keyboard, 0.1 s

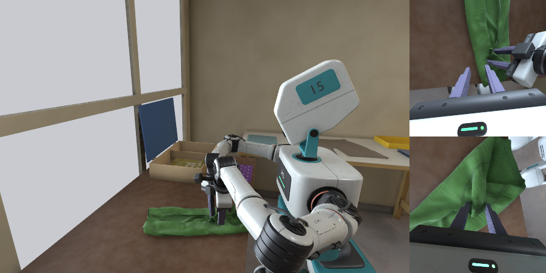R 57 600 835, 7 99 -10, 68 -12 -72, 44. L 62 511 726, -1 93 37, -1 -37 93, 41. Base. Camera 631, 0 27 96, 100 0 0

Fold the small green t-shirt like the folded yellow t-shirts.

R> r6 L> a2 s1
